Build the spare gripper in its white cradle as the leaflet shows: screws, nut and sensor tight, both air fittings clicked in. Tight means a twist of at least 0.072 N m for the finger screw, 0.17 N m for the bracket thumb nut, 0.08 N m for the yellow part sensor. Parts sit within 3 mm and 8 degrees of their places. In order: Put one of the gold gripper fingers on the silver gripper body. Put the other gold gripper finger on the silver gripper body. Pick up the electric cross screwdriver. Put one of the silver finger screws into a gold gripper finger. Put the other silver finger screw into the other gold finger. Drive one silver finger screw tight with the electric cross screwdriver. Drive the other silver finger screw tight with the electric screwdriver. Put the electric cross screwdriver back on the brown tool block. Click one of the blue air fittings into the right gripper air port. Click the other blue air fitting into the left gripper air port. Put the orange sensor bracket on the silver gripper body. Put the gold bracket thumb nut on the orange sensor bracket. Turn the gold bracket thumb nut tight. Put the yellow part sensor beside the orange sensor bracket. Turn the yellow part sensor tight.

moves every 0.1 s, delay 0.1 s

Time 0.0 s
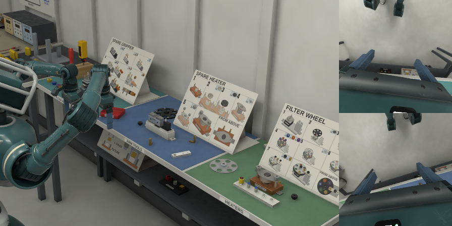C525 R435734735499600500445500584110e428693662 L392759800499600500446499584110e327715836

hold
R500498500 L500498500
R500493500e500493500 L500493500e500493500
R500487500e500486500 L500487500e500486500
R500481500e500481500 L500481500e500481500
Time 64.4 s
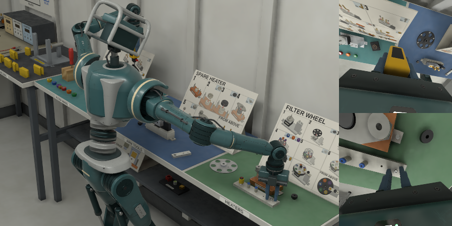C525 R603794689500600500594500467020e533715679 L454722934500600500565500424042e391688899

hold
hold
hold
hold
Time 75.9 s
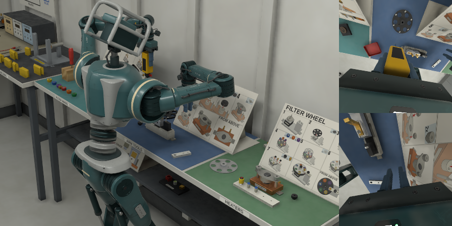C525 R528763828500600500576500565018e559703760 L478725875500600501565500424042e406675896

R503500498 L519501450e533481489
L520501450e536481487
L520502450e537482484
L518504455e535485483
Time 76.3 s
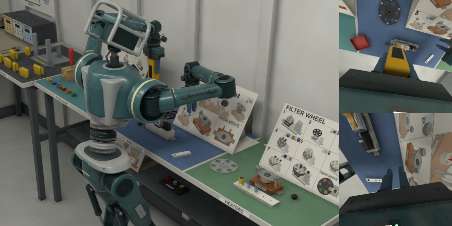C525 R529763828500600500576500565018e559703760 L486726853500600501565500424042e421667890

R500500500 L515506461e531489484
L511511473499500500500e524495489
L506515484
L503515493
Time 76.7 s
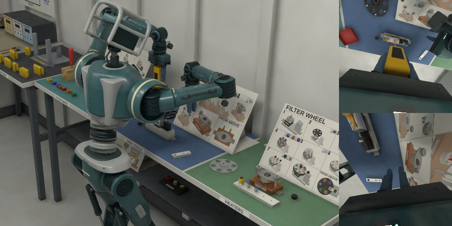C525 R529763828500600500576500565018e559703760 L491730841500600500565500424042e432664885

L501511498
L500505500
L500501501
hold
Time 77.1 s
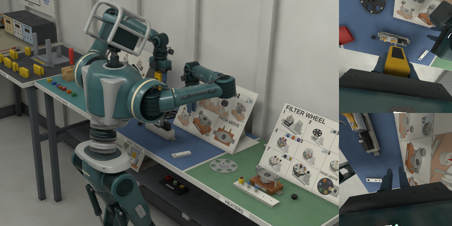C525 R529763828500600500576500565018e559703760 L491734840500600500565500424042e433665886

hold
L501501501
L502503502
L502503502501500501500
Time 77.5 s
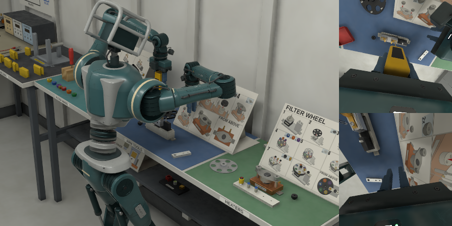C525 R529763828500600500576500565018e559703760 L492735840500600500565500424042e433666886

L501503502
L501502501
hold
hold
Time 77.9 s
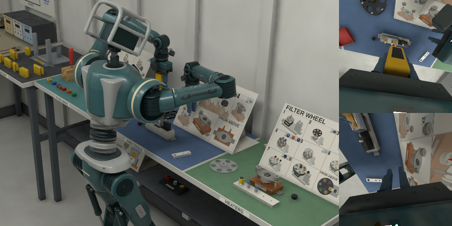C525 R529763828500600500576500565018e559703760 L492736841499600501565501424042e434666886

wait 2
L499500500
L499501500
L499502500
L500502500
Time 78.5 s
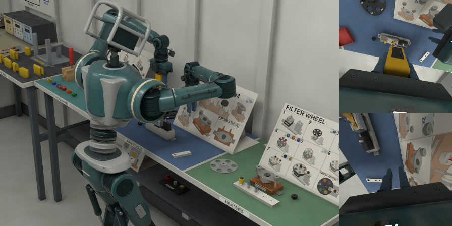C525 R529763828500600500576500565018e559703760 L492737841499600501565501424042e434666886

L500503500
L500504500
L500504501500500500500
L500505501
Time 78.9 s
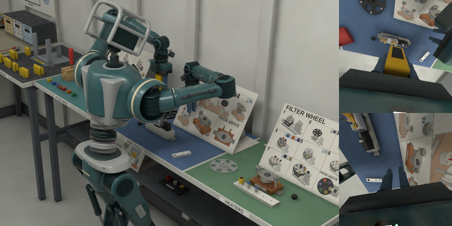C525 R529763828500600500576500565018e559703760 L492738841500600500565500424042e435667886

L500506501
hold
hold
hold
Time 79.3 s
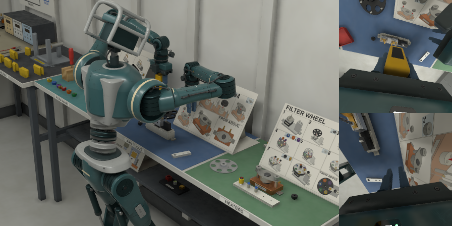C525 R529763828500600500576500565018e559703760 L492738841500600500565500424042e435667886

hold
hold
hold
L500504500
